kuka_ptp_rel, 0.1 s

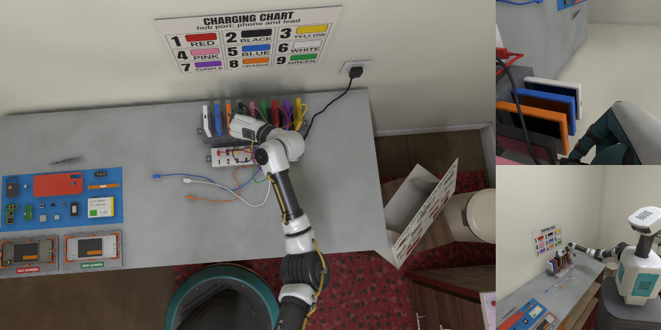R joints 27 46 70 77 -51 -105, 599 -531 1008, 71 -34 -62, 45 89 2, 0, tips 15 40 123, 16 54 125, 7 45 63, -10 43 56, -22 42 51. Torso joints 430. Base. Camera 300 -368 2091, 14 -9 -99, -56 -83 -1

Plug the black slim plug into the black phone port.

PTP_REL {A1 0.51, A2 0.30, A3 -1.46, A4 2.82, A5 0.00, A6 -2.15}
